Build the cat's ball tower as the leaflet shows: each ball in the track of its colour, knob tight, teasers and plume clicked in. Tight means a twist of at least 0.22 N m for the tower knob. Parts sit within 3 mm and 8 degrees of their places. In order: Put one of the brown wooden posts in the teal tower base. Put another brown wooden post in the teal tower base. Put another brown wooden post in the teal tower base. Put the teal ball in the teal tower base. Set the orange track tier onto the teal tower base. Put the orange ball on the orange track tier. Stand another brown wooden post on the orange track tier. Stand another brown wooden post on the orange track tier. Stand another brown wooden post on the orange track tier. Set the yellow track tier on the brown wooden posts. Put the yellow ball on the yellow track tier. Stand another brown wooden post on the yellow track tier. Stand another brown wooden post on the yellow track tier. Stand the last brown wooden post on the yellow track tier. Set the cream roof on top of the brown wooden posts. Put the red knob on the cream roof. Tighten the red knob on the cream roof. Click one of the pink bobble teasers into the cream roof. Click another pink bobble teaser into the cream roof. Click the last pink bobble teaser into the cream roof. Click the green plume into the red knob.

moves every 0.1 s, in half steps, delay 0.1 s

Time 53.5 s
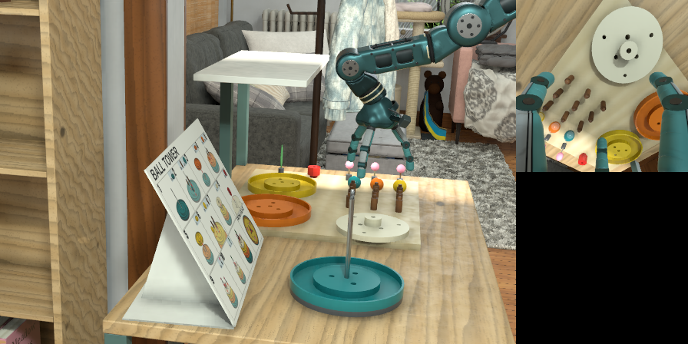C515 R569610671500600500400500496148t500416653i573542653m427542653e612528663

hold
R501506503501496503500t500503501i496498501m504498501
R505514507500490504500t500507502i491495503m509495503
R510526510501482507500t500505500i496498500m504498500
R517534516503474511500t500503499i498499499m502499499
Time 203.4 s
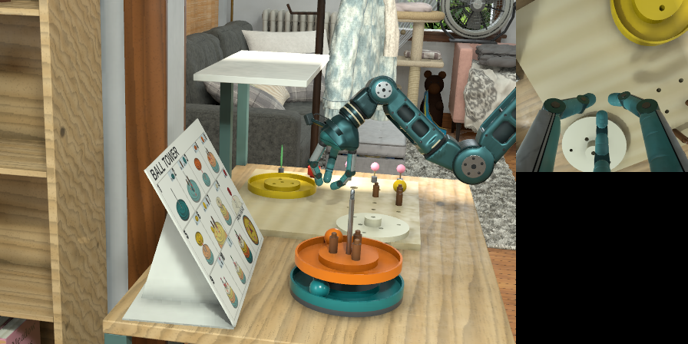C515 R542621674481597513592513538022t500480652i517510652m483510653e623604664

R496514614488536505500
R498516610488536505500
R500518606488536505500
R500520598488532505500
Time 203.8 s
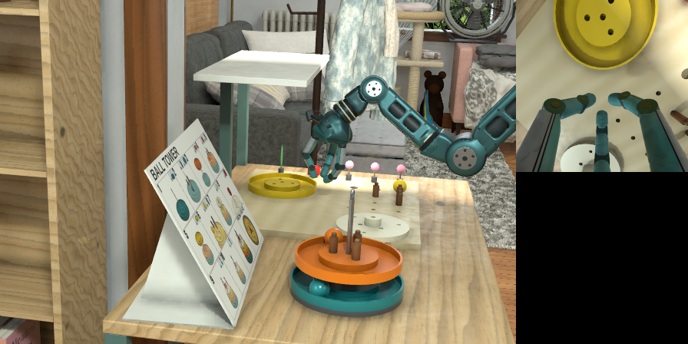C515 R541624698482598508598517512022t500480652i517510652m483510653e623602674

R501522582491528504500
R502520564492522502500
R503518545494516503500
R502512530496512503500
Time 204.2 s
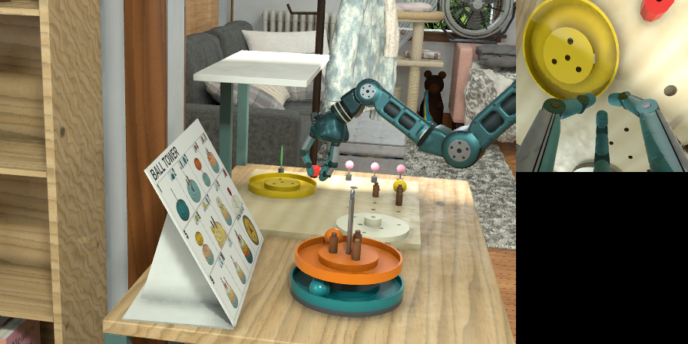C515 R541628715481598504598520491022t500480652i517510652m483510653e623600681

R501506514
R502502505500502500500
hold
hold
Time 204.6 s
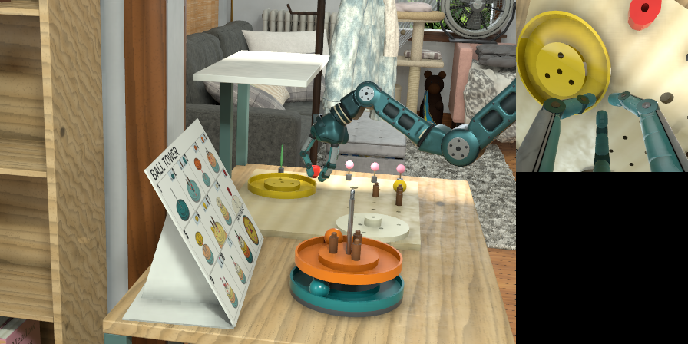C515 R542630719480598503597520485022t500480652i517510652m483510653e624600683

R497512496
R496524495
R497530496
R500528500t500503500i498499500m503499500
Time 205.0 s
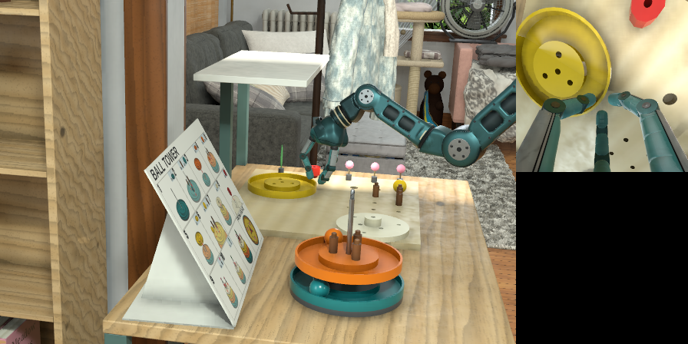C515 R541632719480598503597520485022t500480652i517510652m483510653e624600682

R500522500t500505500i496497500m504497500
R502516501t500505500m505497500
R500508500t500505500i495497500m505497500
Rt500505500i495497500m505497500
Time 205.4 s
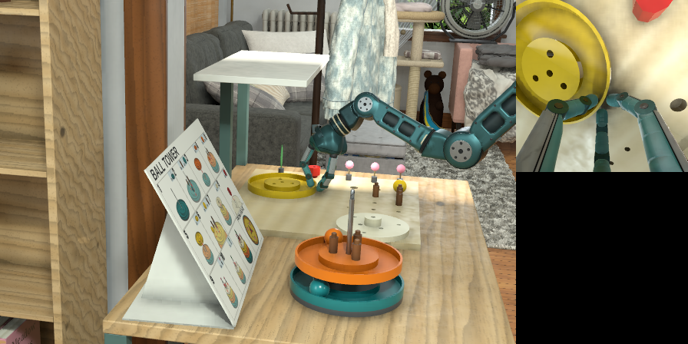C515 R541637719480598503597520485015t500485652i514508653m486508653e625601682

Rt500505500i495497500m505497500
Rt500500499i495497500m505497500
Rt500499499i495497499m501500499
Rt500503499i498499499m503498498
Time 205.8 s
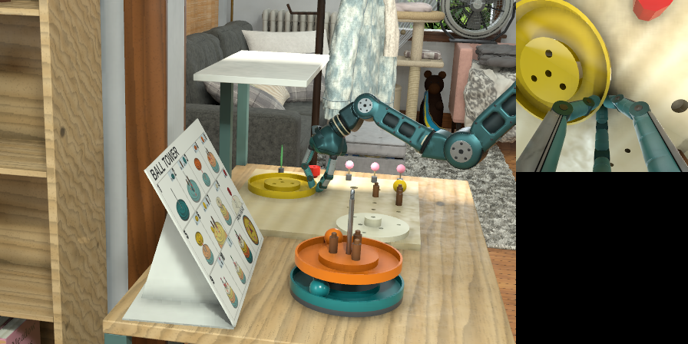C515 R541637719480598503597520485006t500488653i509505653m490506654e625601682

Rt500513495i490494493m512493492
Rt500521489i481489485m522487484
Rt500525484i474485478m528483477
R500498500
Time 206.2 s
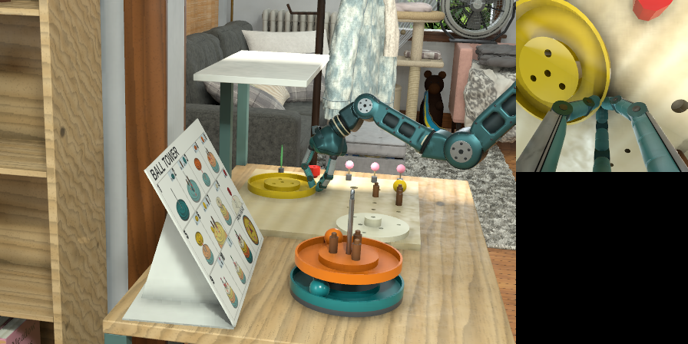C515 R541638719480598503597520485001t500488653i506503651m493504652e625601682

R500494500t500524485
R500490500
R500478500
R500468500
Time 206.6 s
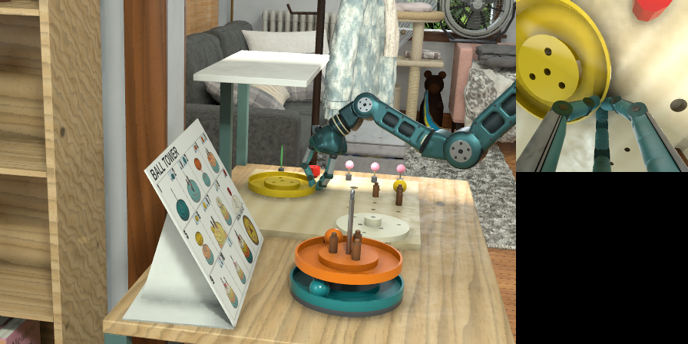C515 R541637719480598503597520485000t500489653i505503651m494503651e625601682

R500460500501500503500
R501462498
R500474500
hold
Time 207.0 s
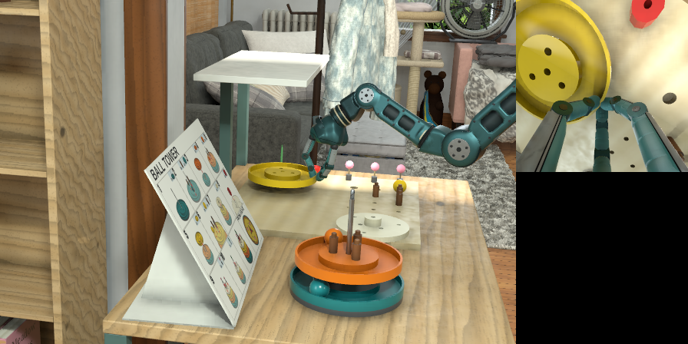C515 R541630719480598503597521485000t500489653i505503651m494503651e624600683

R500498500
hold
R500498496
R501492480500496500500
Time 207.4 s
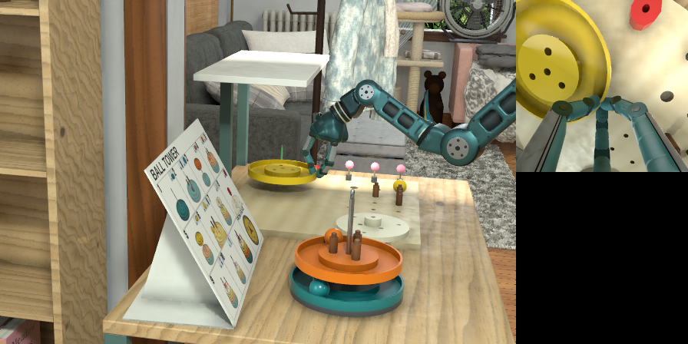C515 R541629719480598503597521485000t500489653i505503651m494503651e623599683

R503486461499490497500
R503478438499482497500
R504472420501478498500
R507468406500474500500
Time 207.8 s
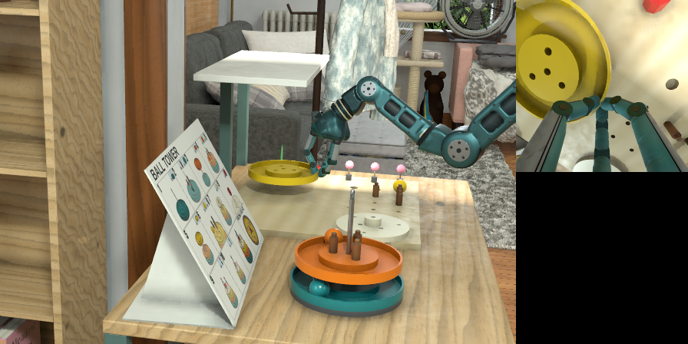C515 R542625709481598501598519493000t500489653i505503651m494503651e623600681

R509466398499474502500
R509462394499472502500
R509462394500472500500
R511462395498470499500
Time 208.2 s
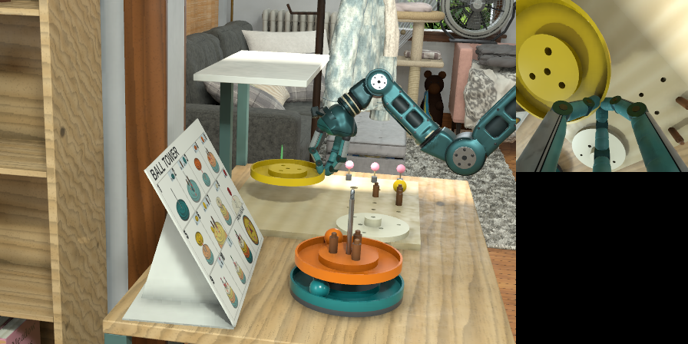C515 R544618688481598498597519512000t500489653i505503651m494503651e623603674

R513464396498470499500
R514462397499470502500
R515460395499472502500
R514460397498472499500
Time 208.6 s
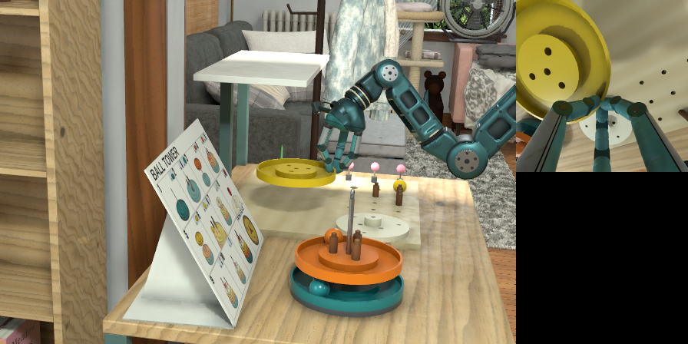C515 R547611667481598495593519532000t500489653i505503651m494503651e621603667

R513460396498472499500
R512458397498470499500
R512456397499470502500
R510454396499470502500
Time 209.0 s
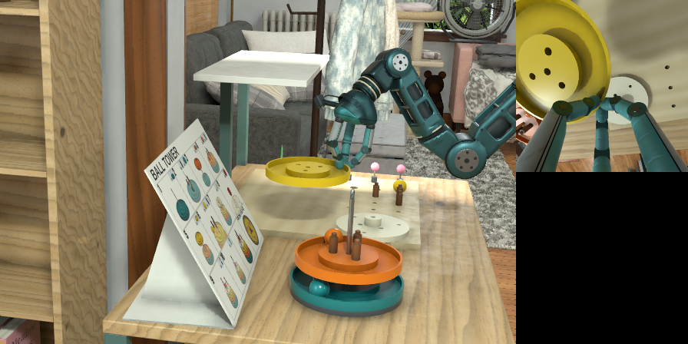C515 R550603645484598491584519551000t500489653i505503651m494503651e617600659

R509454398498472499500
R506454399498472499500
R506456399497472501500
R506460404497472501500
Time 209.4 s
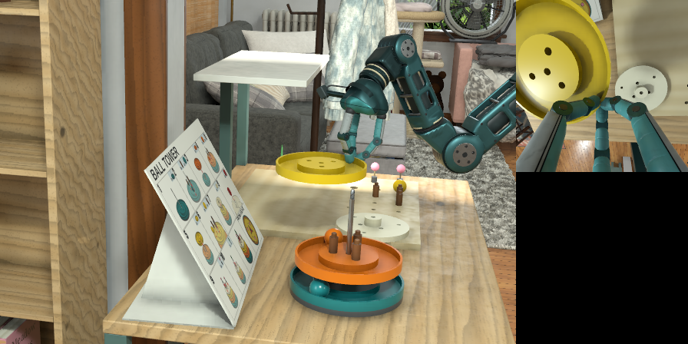C515 R551593624486598488572518567000t500489653i505503651m494503651e611595649

R508466409500474500500
R508474409499472502500
R510482410497472501500
R508494421497474501500
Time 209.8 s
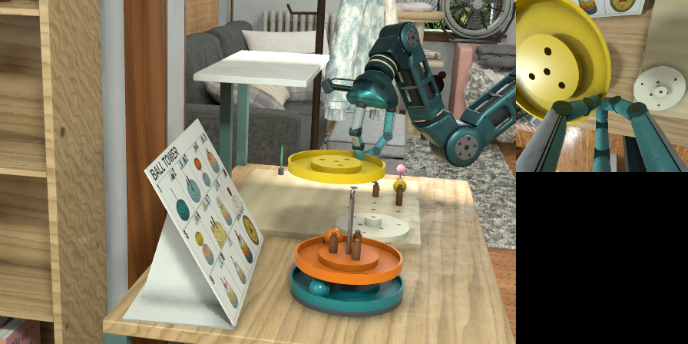C515 R553587604489598485557518580000t500489653i505503651m494503651e607588638

R508502434499478502500
R507510454499482502500
R504510471497488501500
R502508488498494499500
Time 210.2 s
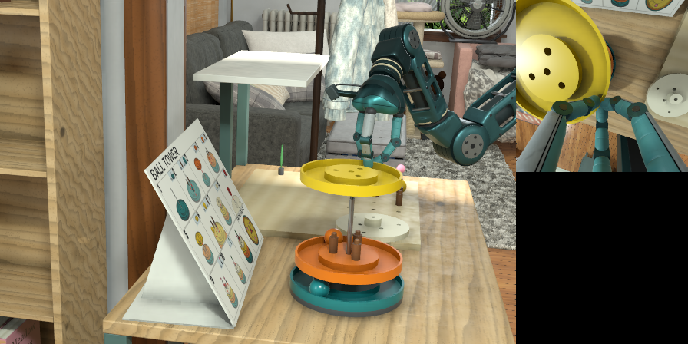C515 R555588592491598484545518587000t500489653i505503651m494503651e607586632

hold
hold
R502498501497500501500
hold
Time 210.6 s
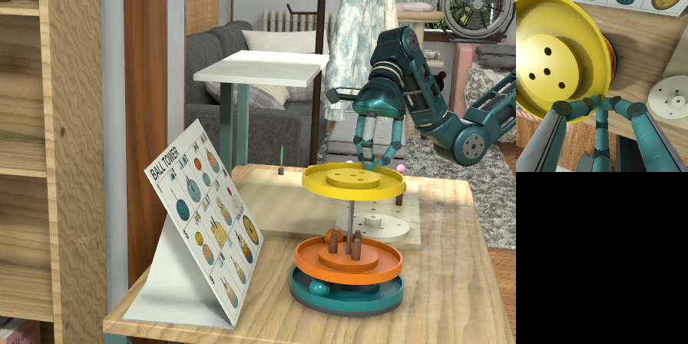C515 R555589591492598483544518588000t500489653i505503651m494503651e607586631

hold
R500504500
R500508500499498502500
R500508500
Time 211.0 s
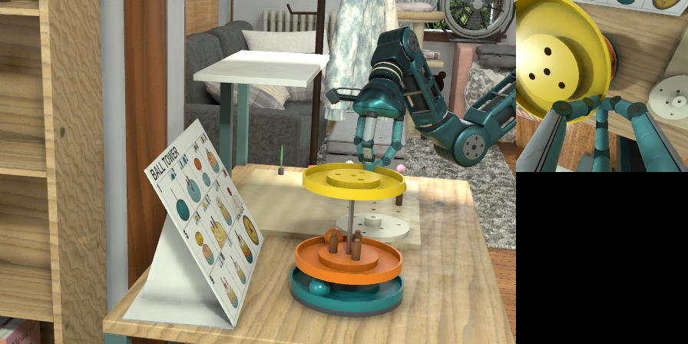C515 R555590591492598483544519588000t500489653i505503651m494503651e607586631

R500506500
R500508500
R500510500
R500514500
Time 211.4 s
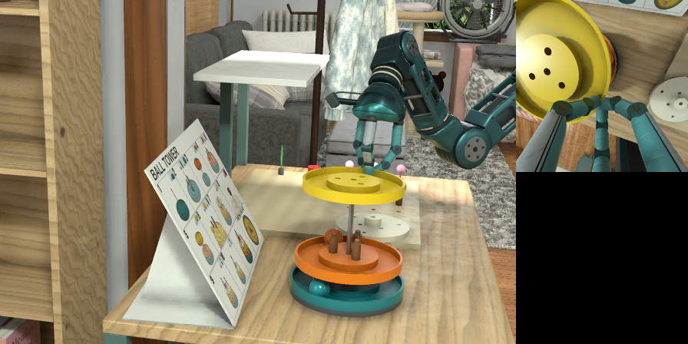C515 R555592591492598483543519588000t500489653i505503651m494503651e608587632

R502514501
R502508501
hold
hold
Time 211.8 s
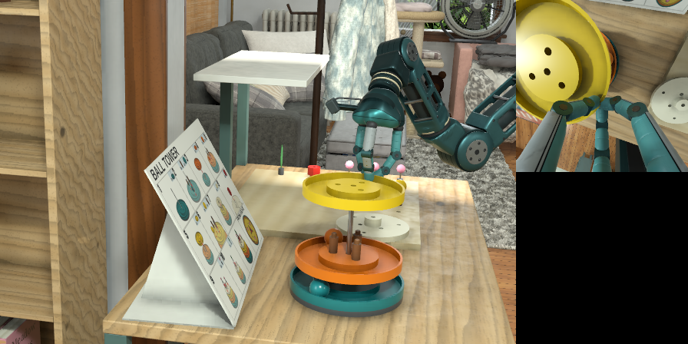C515 R555594591492598483543519588000t500489653i505503651m494503651e609589632

R500502500
R500504500
R500504500
R500504500
R500508500
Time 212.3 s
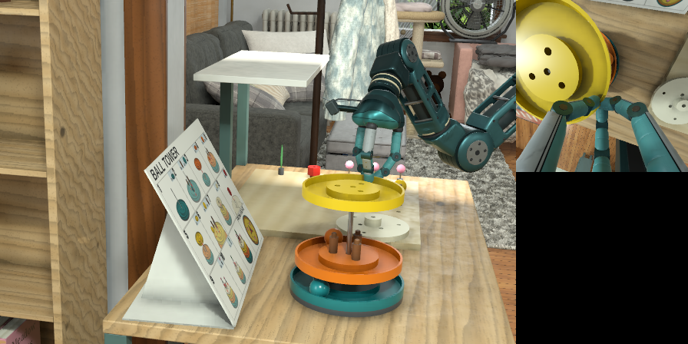C515 R555595591491598483543519588000t500489653i505503651m494503651e610589632

R500510500
hold
hold
hold
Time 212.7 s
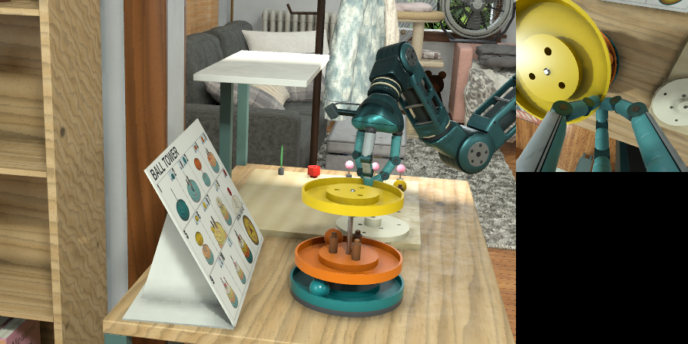C515 R555596591492598483543519588000t500489653i505503651m494503651e610590633

R503506499
R503516499
R502524501500500500500
R502528501
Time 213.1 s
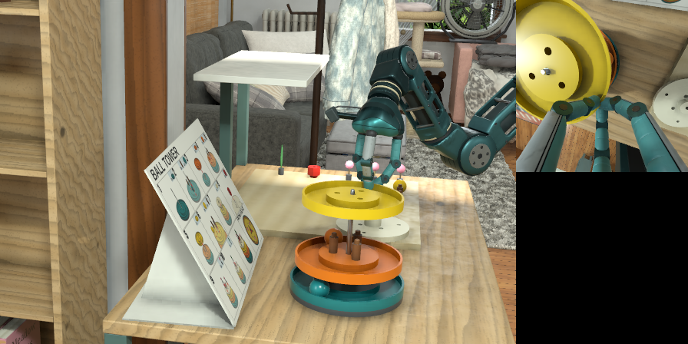C515 R555599590491598483543519588000t500489653i505503651m494503651e611591633

R502526501
R500522500
R500512500
hold
